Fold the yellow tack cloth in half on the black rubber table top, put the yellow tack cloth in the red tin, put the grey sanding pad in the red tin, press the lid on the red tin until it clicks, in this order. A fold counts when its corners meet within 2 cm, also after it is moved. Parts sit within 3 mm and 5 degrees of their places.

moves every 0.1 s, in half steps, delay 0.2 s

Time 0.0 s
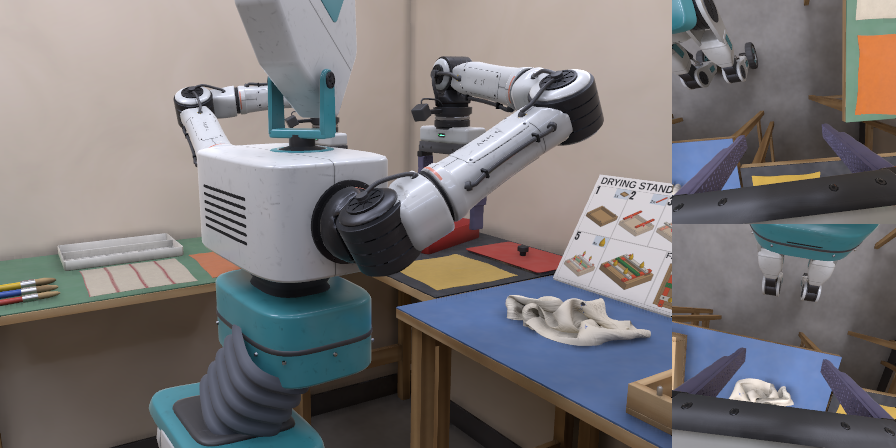C512 R552560535500600500448500585128e578506465 L493567624500600500448500585128e420507608

hold
B500500502
B500500509
B500500518
B500500527
R499500502 L497500501 B500500535
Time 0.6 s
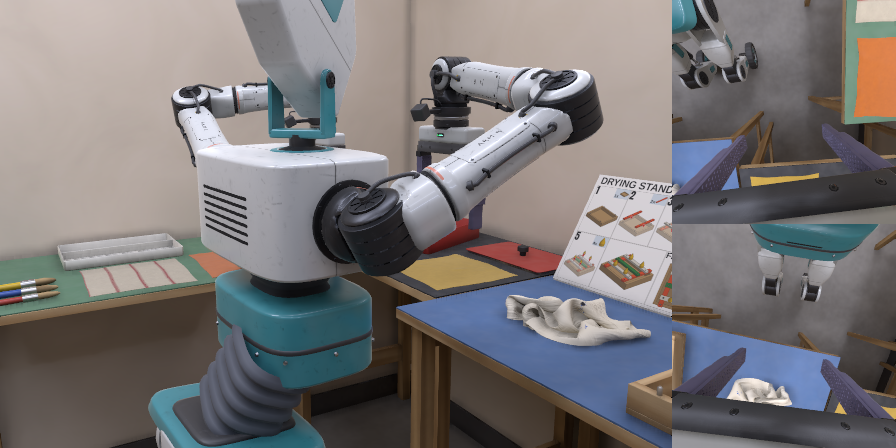C512 R552560536500600500446500584128e578506466 L491567624500600500446500584128e419507608

B500500543
B500500551
B500500558
B500500564
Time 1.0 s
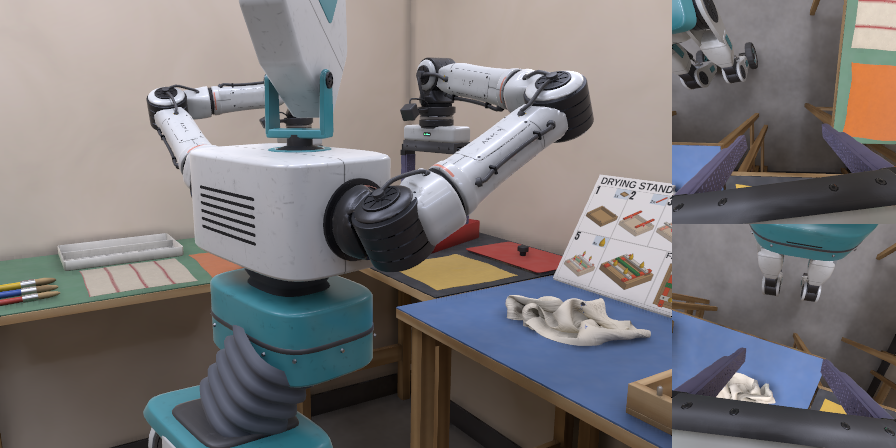C512 R545560545500600500437500578128e580506478 L475567626500600500437500578128e406508602

B500500568
L498500499 B500500573
B500500577
B501500579
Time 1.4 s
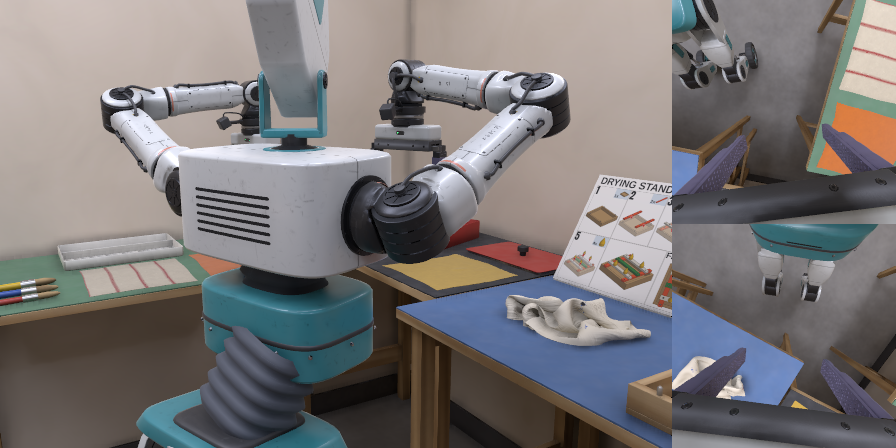C512 R533560559500600500423500564128e580506499 L447567624500600500423500563128e386508587

B501500580
R499500502 B500500581
B500500581
L498500499 B500500580
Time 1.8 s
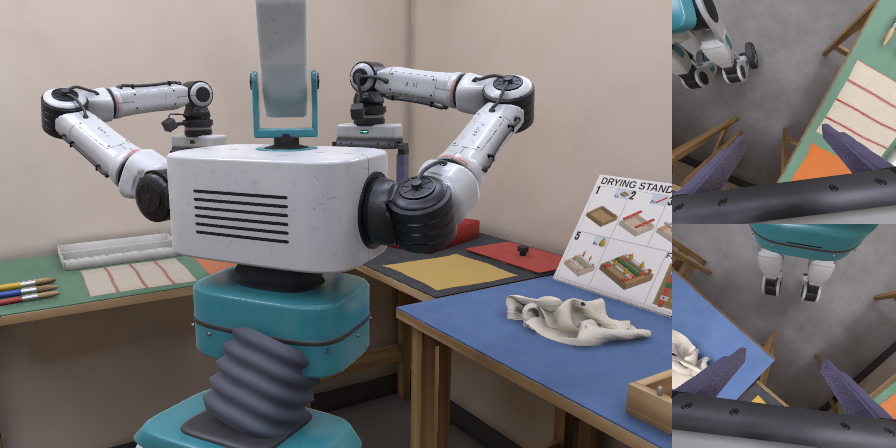C512 R514560572500600500410500543128e574506524 L416567614500600500410500543128e365508564

B500500577
B500500573
R501500498 B500500569
B500500564
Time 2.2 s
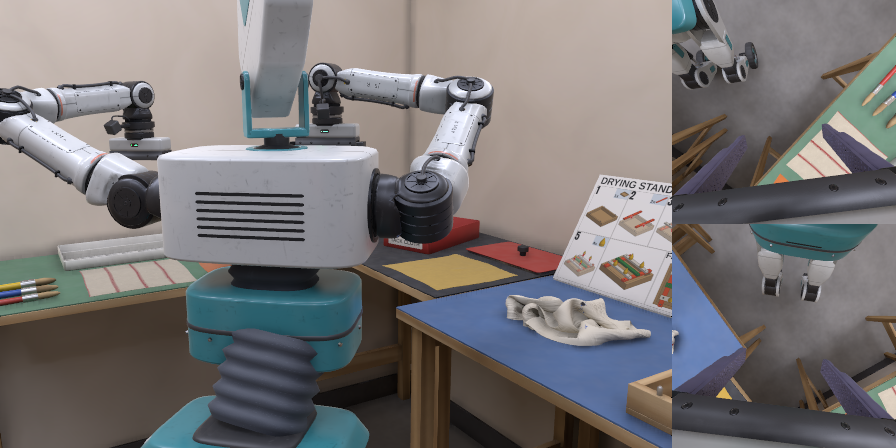C512 R493560580500600500402500520128e562506548 L387567597500600500402500520128e350508536

B500500558
B500500551
L502500501 B500500543
B500500535
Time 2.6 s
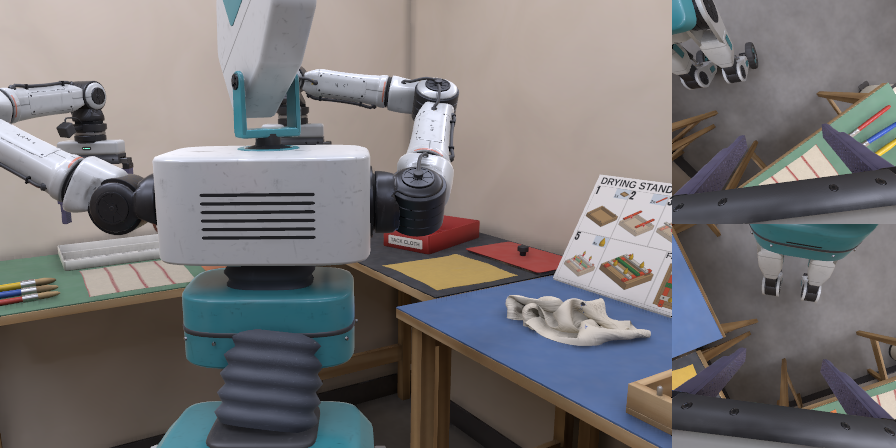C512 R475560582500600500400500501128e549506565 L368567579500600500400500501128e343508511

R502500501 B500500528
B500500519
L501500503 B500500510
R503500499 B503500503
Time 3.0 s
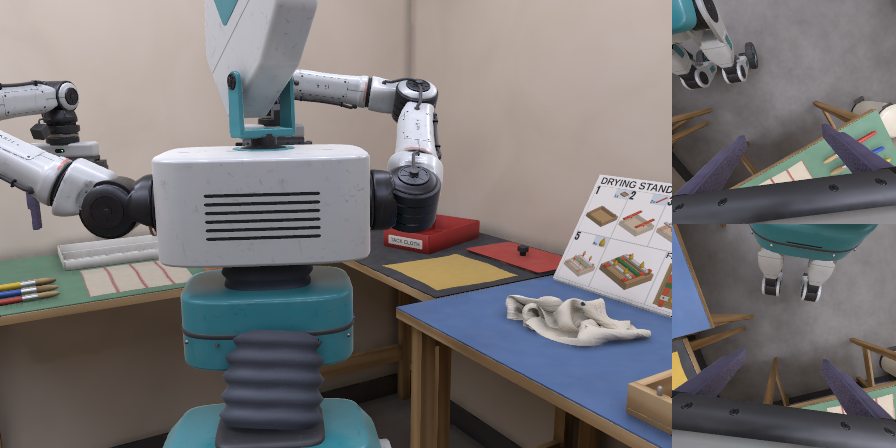C512 R466560582500600500400500491128e540506574 L360567568500600500400500491128e341508497

B509500500
B518500499
B528500500
B538500500
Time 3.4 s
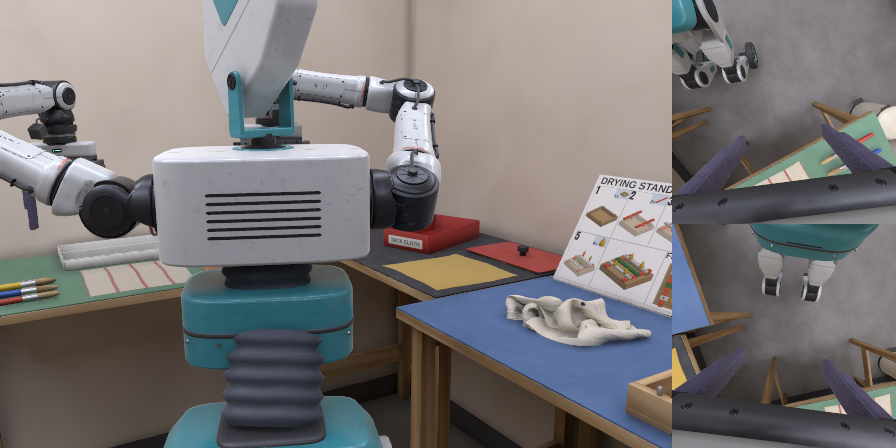C512 R465559584500600500400500490128e539506576 L359567570500600500400500490128e341507496

B546500500
B552500500
B558500501
B562500501
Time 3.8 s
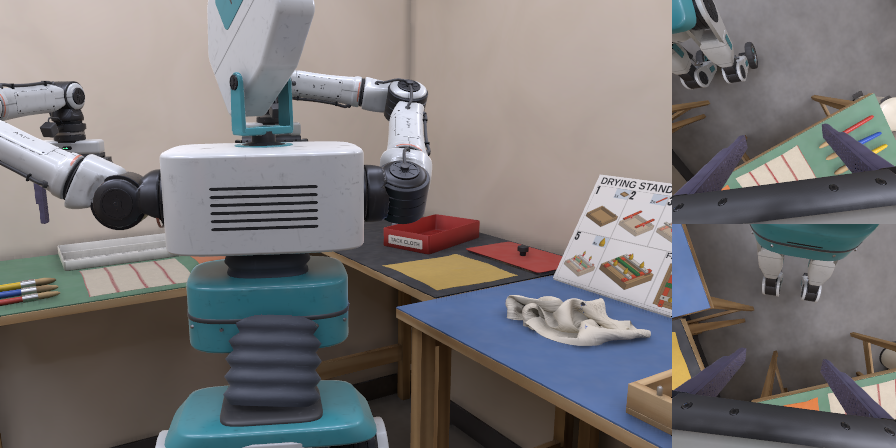C512 R463559602500600500400500490128e537506592 L357567587500600500400500490128e340507512

B566500500
B568500500
B568500500
B567500501
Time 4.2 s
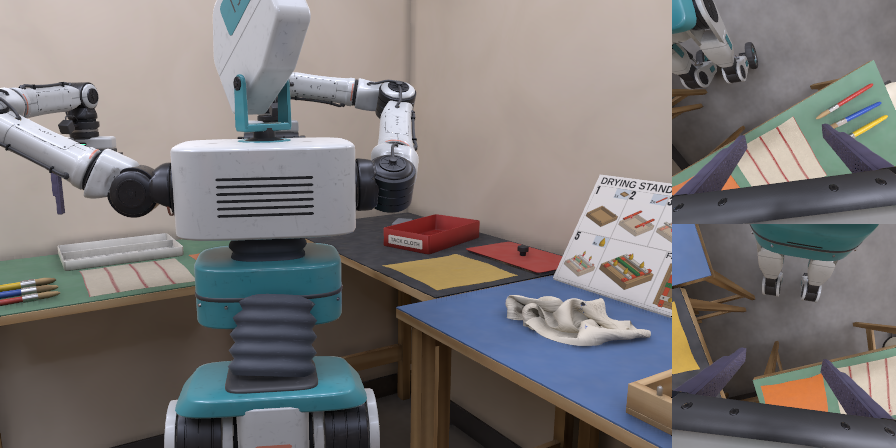C512 R460559629500600500400500490128e534506619 L354567615500600500400500490128e337507538

B564500501
B560500500
B556500500
B550500500
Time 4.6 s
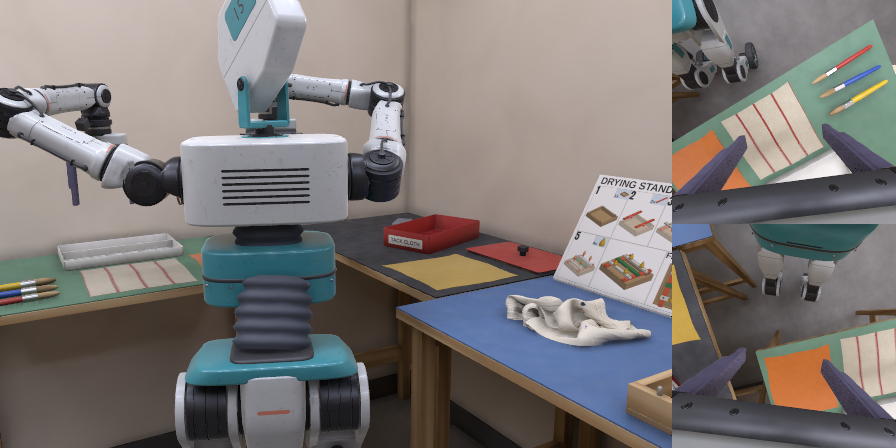C512 R457560658500600500401500490128e531506648 L351567644500600500401500490128e334507568

B542500500
B533500500
B525500500
B516500500
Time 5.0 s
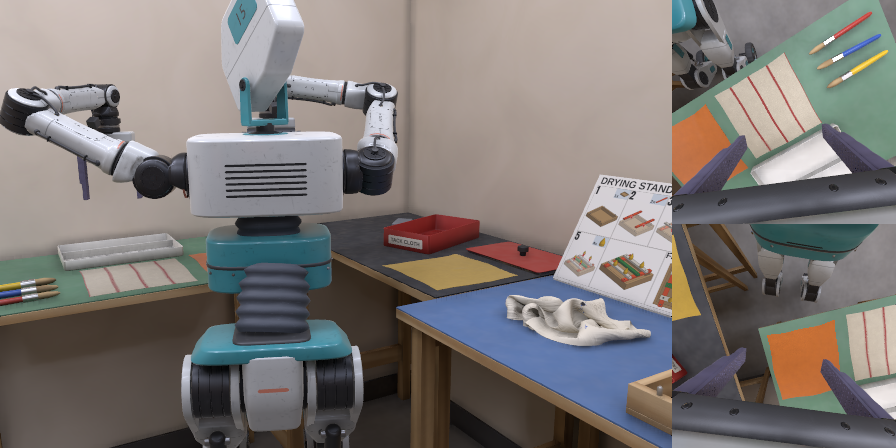C512 R455560679500600500400500490128e529506670 L349567664500600500401500490128e332507590

hold
B501500495
B500500487
B502500477
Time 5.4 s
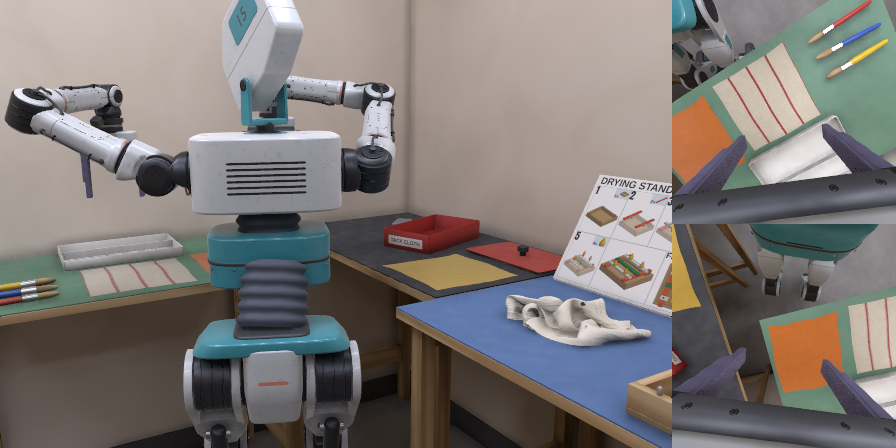C512 R455560685500600500400500490128e528506678 L349567670500600500401500490128e331507597

L501500503 B503500467
R502500501 B504500458
L502498501 B505500450
B505500443
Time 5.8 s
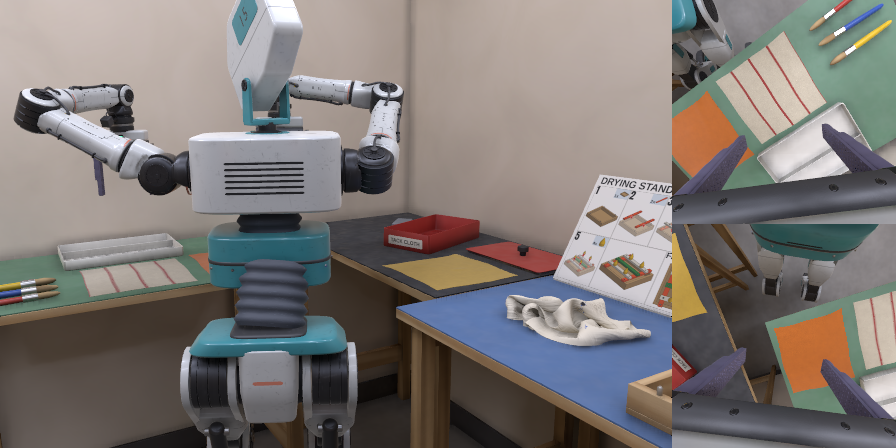C512 R462560686500600500400500498128e534506674 L355567680500600500400500498128e331507606

B505500436
L502500501 B506499431
B506499427
R502500501 B507500423
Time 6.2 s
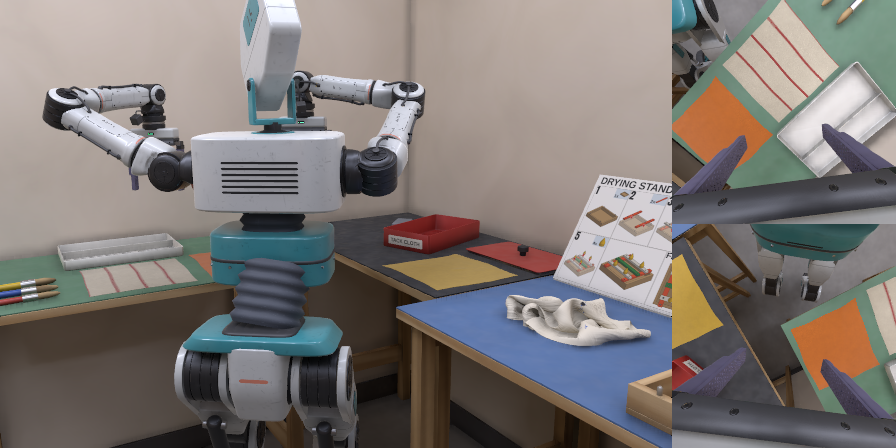C512 R479560686500600500401500516128e547506662 L373567700500600500401500516128e336507630

B507500420
B507499420
B506499420
R501500498 B506500421
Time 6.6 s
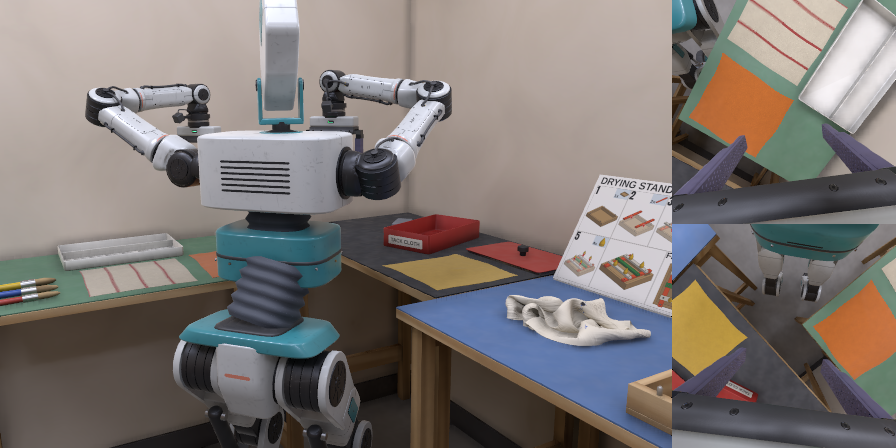C512 R501560682500600500408500539128e561506643 L401567721500600500408500539128e349507661

B506500424
B506499428
B506499433
B505500439
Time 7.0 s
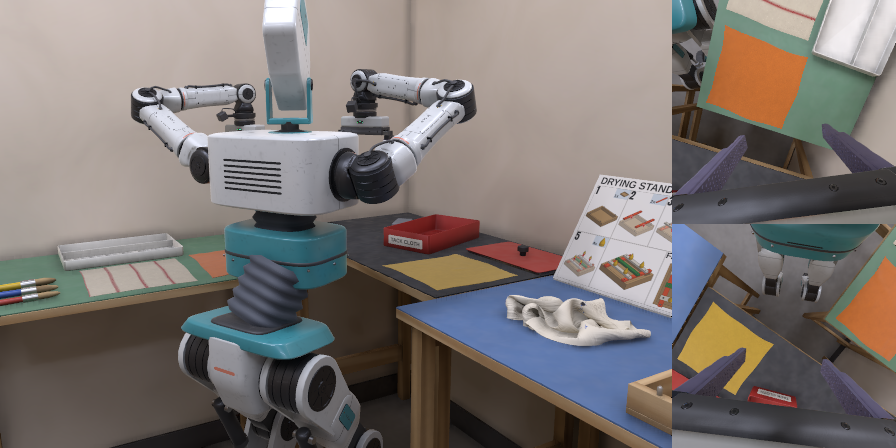C512 R521560673500600500420500560128e570506621 L433567734500600500420500560128e369507689

B505500445
B504500453
B503500461
R499500502 L498500499 B502500470
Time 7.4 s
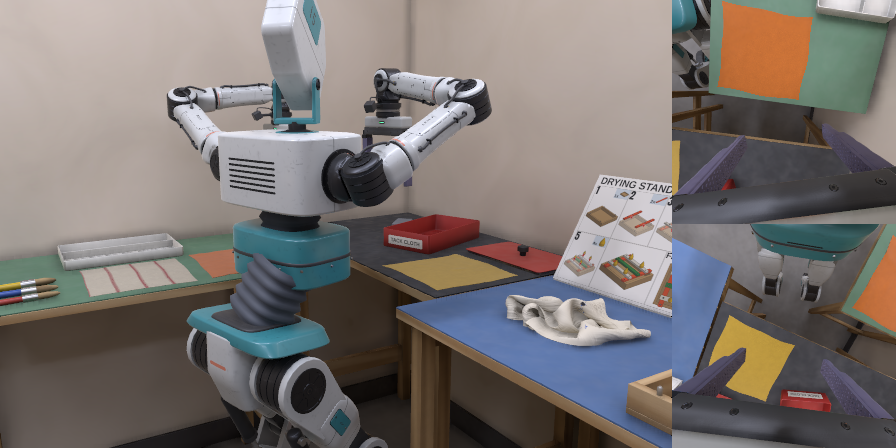C512 R535559663500600500432500573128e574506601 L459567739500600500432500573128e389507707

B502500480
B501500490
L497500501
L497500501
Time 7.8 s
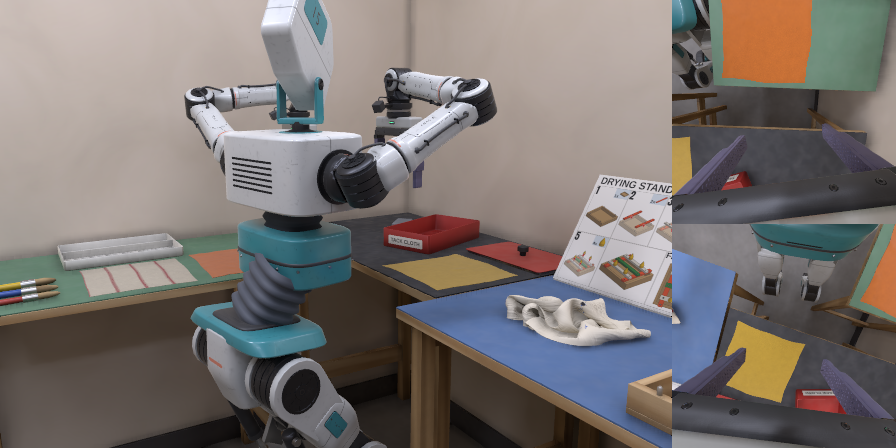C512 R541560658500600500438500578128e574506592 L471567739500600500438500578128e400507715

hold
hold
hold
hold
R512510496500514500494 L489516491500512500494
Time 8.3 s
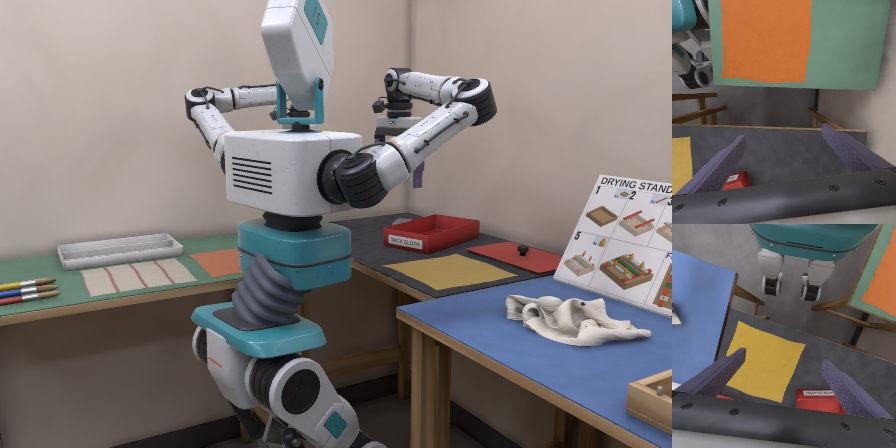C512 R541560658500600500438500579128e574506592 L471567739500600500438500578128e400507715

R527520491500528500485 L478532479500528500485
R539528487500538500500 L468548468500540500500
R546534484500546500476 L463556462500546500476e458586506
R546534484500546500500 L465554461500546500500e460572496
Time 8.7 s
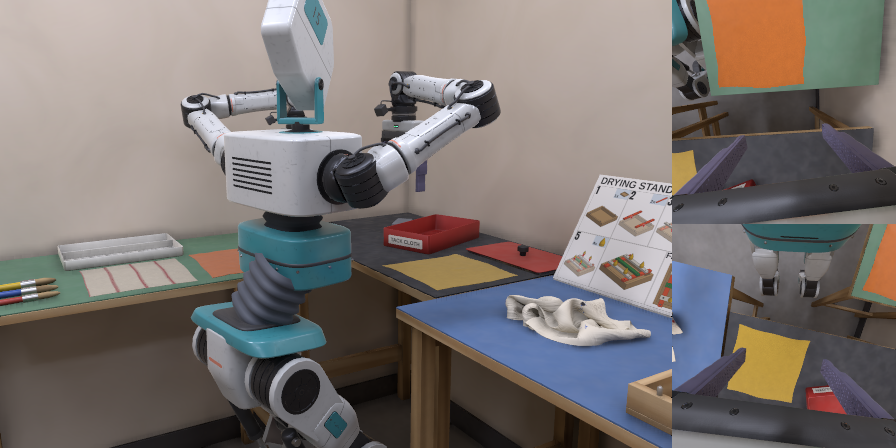C512 R544562656500600500450500586128e576507590 L468572736500600500449500586128e397512716

R542530486500544500500 L470548465499544502500e467526481
R541532484500544500491 L473548464499544502491e468486468
R547534482500548500500 L478552460499546502500
R548536483500550500491 L497552456500550500491
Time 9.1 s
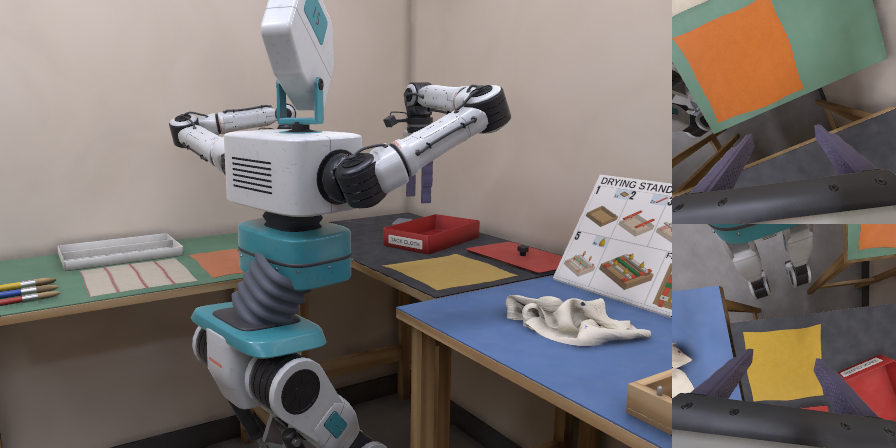C512 R554570653500600500482500598095e579509583 L461583728500600500482500598096e388526715

R548538483500550500500 L520548454500552500500
R542532486500542500494 L539536458500544500494
R527522491500528500500 L547520471499528502500
R518514495498518499500 L548510481499516502500e577652566
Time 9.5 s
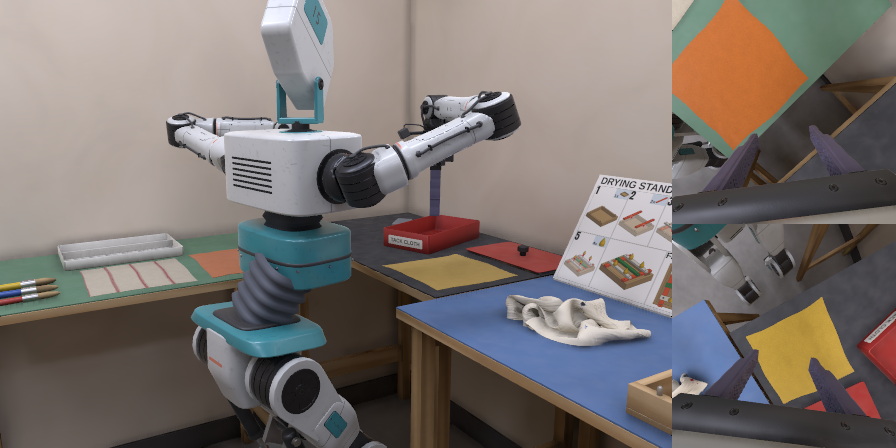C512 R565578649500600500519500598080e583513577 L462594718500600500520500598080e386526712

R515512495498516499500 L548506483500514500500
R515512495501516498495e501498491 L555504481500516500495e590584538
R519516493501520498500e500500488 L577504473500520500500e611558535
R521520492500524500496e503504488 L602502470500524500496e634534536
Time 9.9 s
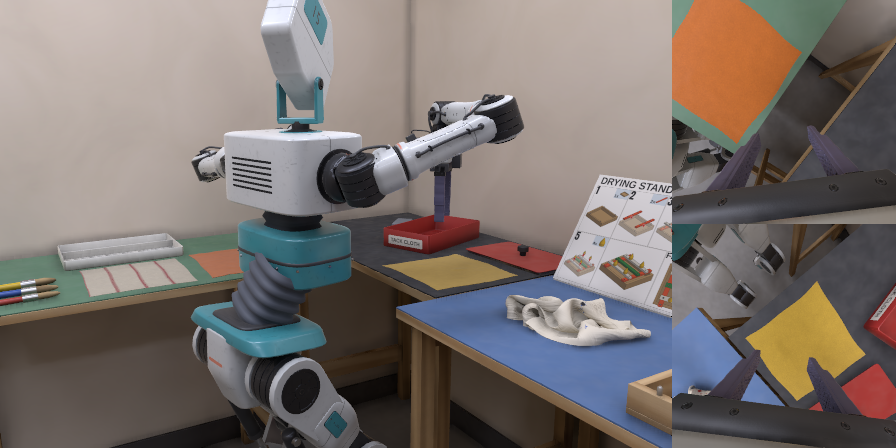C512 R569581648500600500534500594075e584514575 L473596713500600500534500594075e401553725

R524522492500526500500 L616502467500526500500e638512529
R524522492500526500495 L618502464500526500495e625488520
R524520492500526500500 L616502463499526497500e615466509
R524520492500526500496 L615502464499526497496e602450503
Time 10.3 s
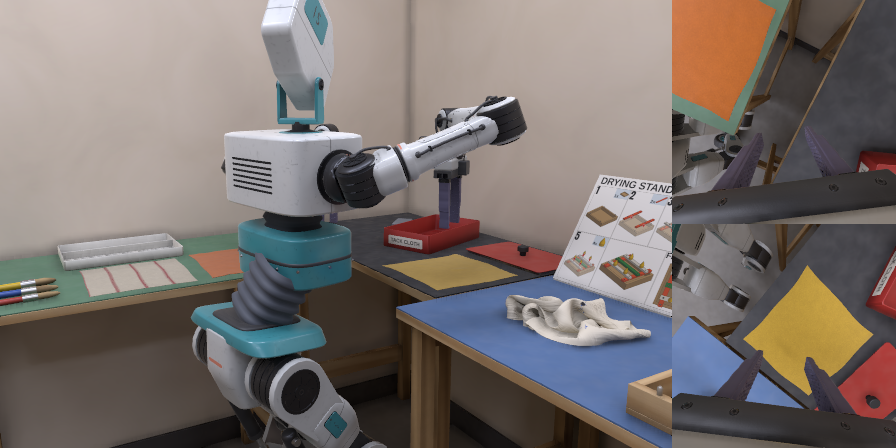C512 R573585646500600500551500586066e584515572 L495597707499600500550501586066e429561732

R524522492500526500500 L615502464499528497500e598440496
R524522492500526500495 L615502464499528497495e597438486
R524520492500526500500 L617502465498526496500e597458474
R524520492500526500496 L617502465498526496496e599480464
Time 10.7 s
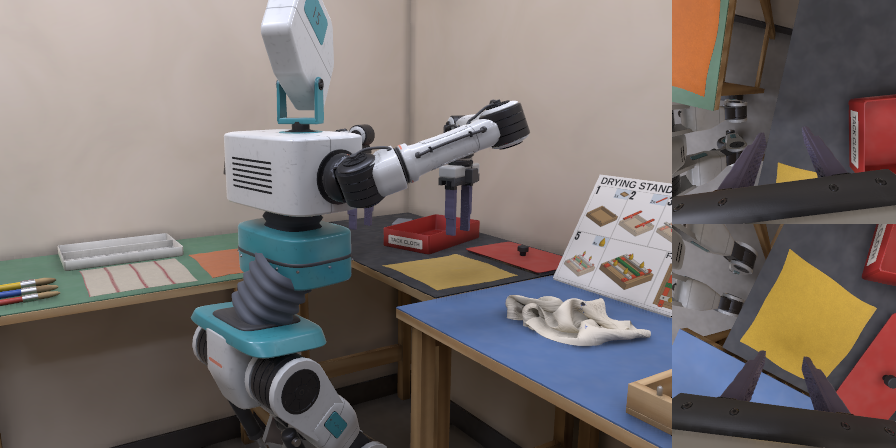C512 R579590644500600500567500574057e585517570 L520597699499600501567500574057e454551733

R524522492501526498500 L617504465498526496500
R524522492500526500496 L617504465498526496496
R521520492500524500500 L610504466499526497500
R519528493500524500500 L598512470499524497500
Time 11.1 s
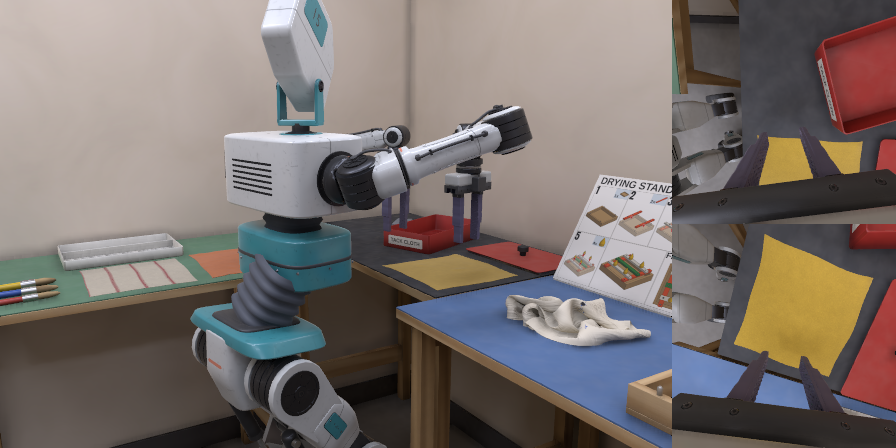C512 R584595642500600500580500559049e586519568 L545598692499600500580501560049e476545725

R515540495500522500500 L573530478498522496500
R509554496501520498500 L546550487498520496500
R504562498501518498500e507518504 L522564495497518498500
R500564500500514500500 L509566496498516499500
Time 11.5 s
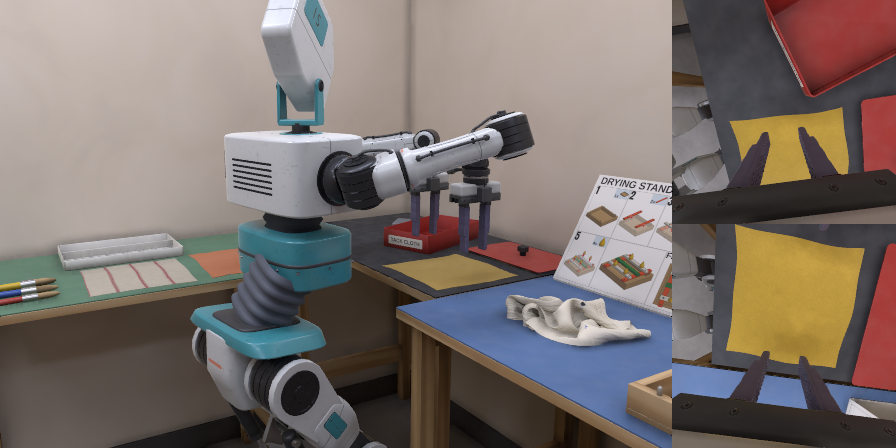C512 R588602641500600500590500544049e587522567 L563602686499600501590501545049e493545712

R499552502500510500500 L503556499499512497500
R500540500500508500500 L500540500499508497500
R500518500 L499518502
R500506500
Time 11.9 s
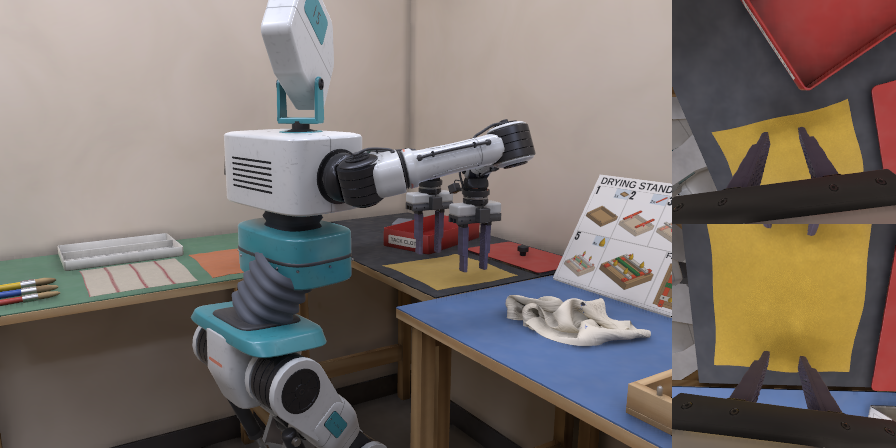C512 R588615641500600500594500535049e588527569 L565615686500600500594500535049e494551710

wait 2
L500502500
R497510501500498500500 L498512499500498500500
R494522501500496500500 L496522500500496500500
R494526501 L496522500500496500500
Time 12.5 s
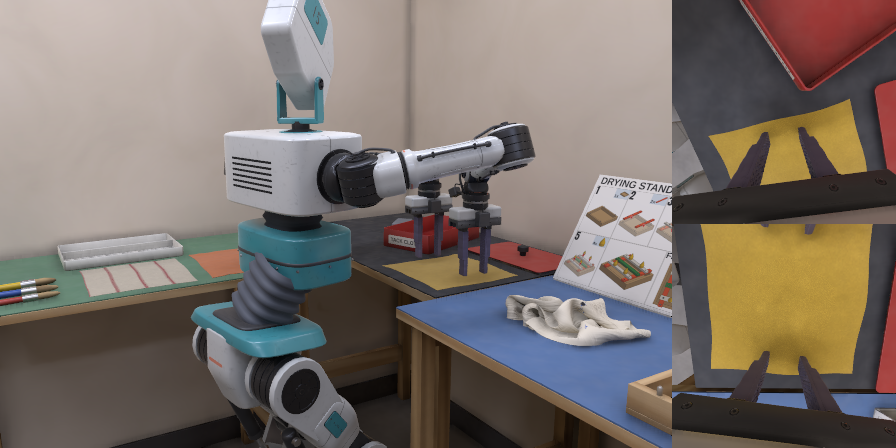C512 R588616641500600500594500534049e589528569 L565616686500600500594500534049e494552710

R497522501 L499512502
R500516500 L500504500
R501518498500500500497 L500504500
R501516498500500500509 L502508501
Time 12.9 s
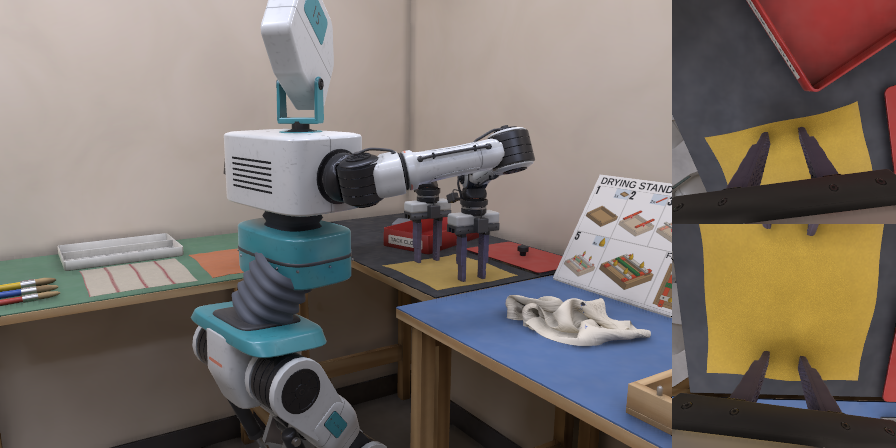C512 R587620641500600500593500536049e589530570 L564620686500600500593500536049e493554711

R501514498 L502508501
L502508501500500500497
R501512498500500500490 L502510501500500500490
R501512498500502500500 L502510501500502500490
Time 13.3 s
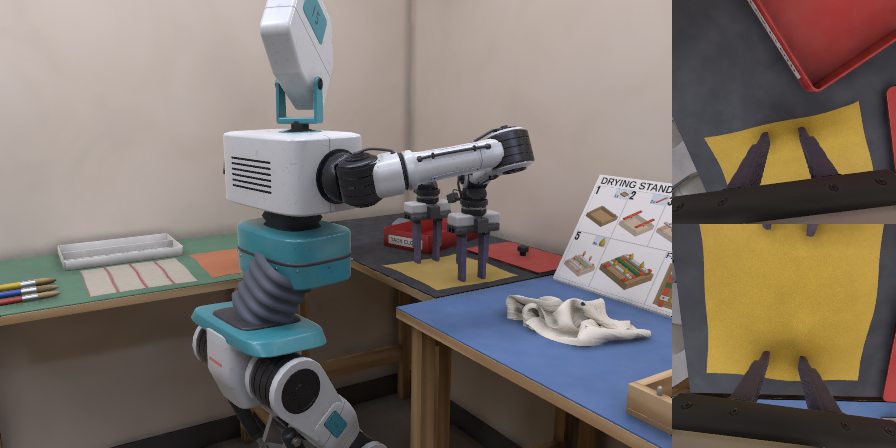C512 R587620641500600500593500536048e589530570 L564620686500600500593500536049e493555710

L502512501500502500490
R501514498500502500490 L502512501500502500490
R503512499500504500490 L503512502500504500490
R503512499500504500490 L503510502500504500490
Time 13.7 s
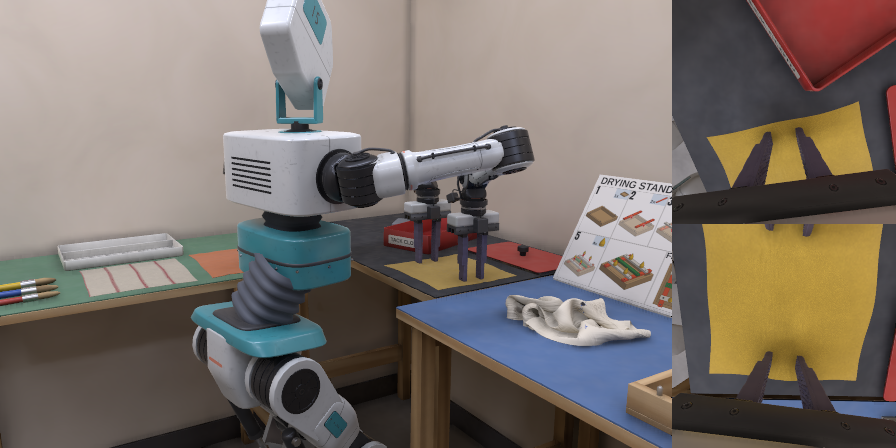C512 R587620641500600500594500535039e589530570 L564621686500600500593500535040e493555710

R503514499500504500490 L502512501500504500490
R503512499500504500490 L502512501500504500490
R503512499500502500490 L502512501498504499490
R503512499500502500493 L502512501498502499490
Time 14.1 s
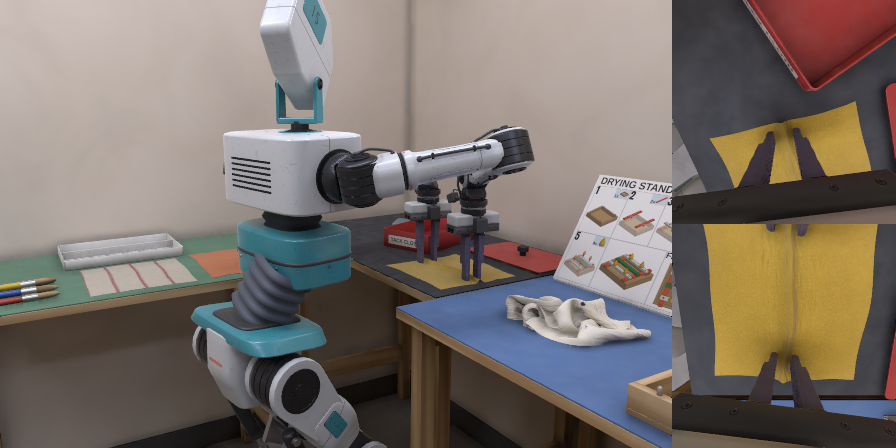C512 R587620641500600500594500533022e589530570 L564621686500600500594500533031e494555710

R503512499500502500493 L502512501500500500490
L502512501500500500493
L502512501500500500493
L502512501500500500493
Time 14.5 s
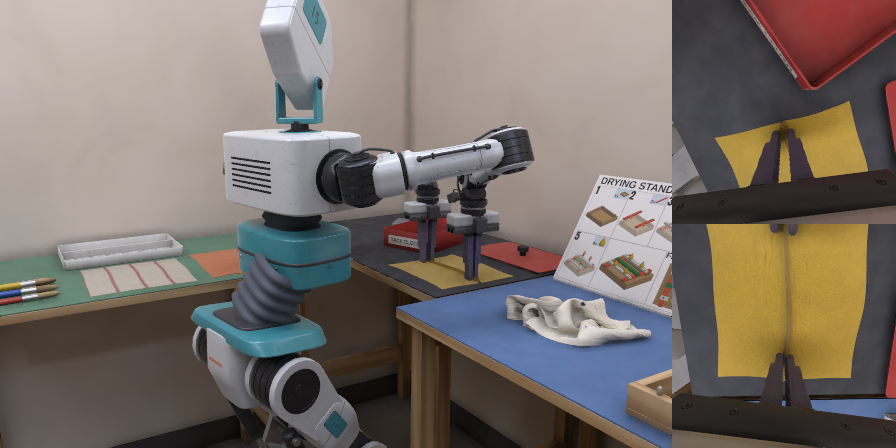C512 R587620641500600500595500532005e589530570 L564621686500600500595500532013e493555710

hold
L502512501500500500495
hold
hold
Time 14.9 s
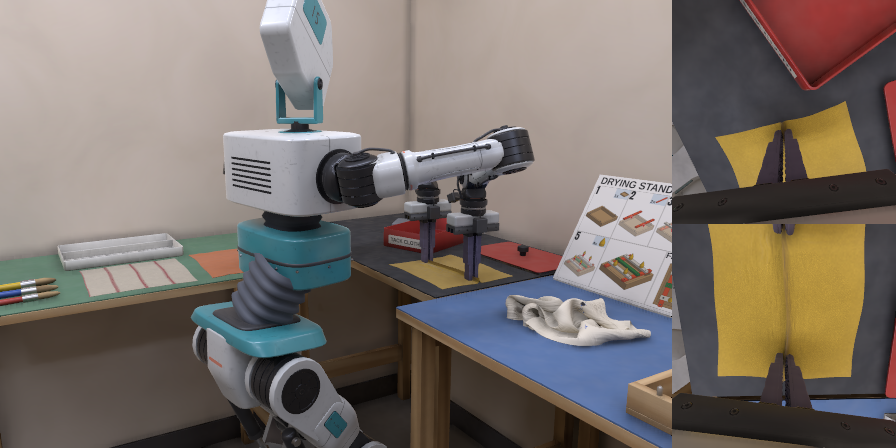C512 R587620641500600500595500532005e589530570 L564621686500600501595500532005e493555710

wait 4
R506486499500496500500 L503486502497498501500
R509458501500494500500 L507458504497496501500
R510428506500492500495 L508428505500492500495
R510414506500490500500 L508414505500490500500
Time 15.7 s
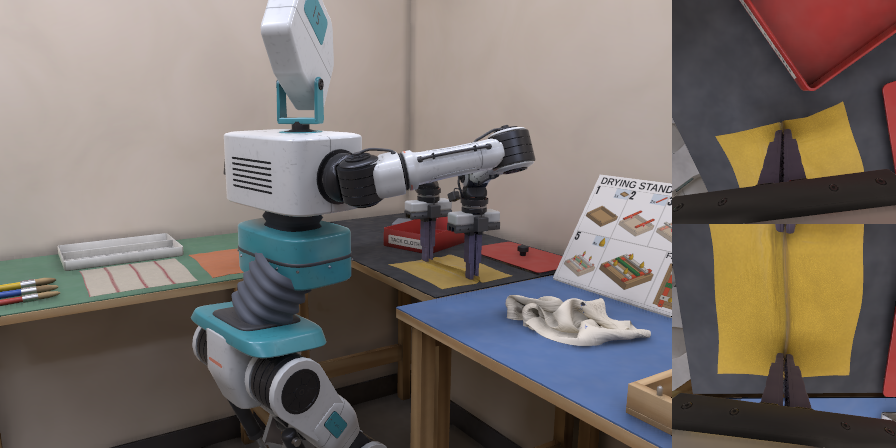C512 R588618641500600500594500533003e589530569 L565618686500600499594500533002e493554710

R513412506500490500500 L512412508500490500500
R511416505500490500500 L511416505500490500500
R503424502500488500500 L504424500502490501500
R492442497500488500500 L494440498502490501500
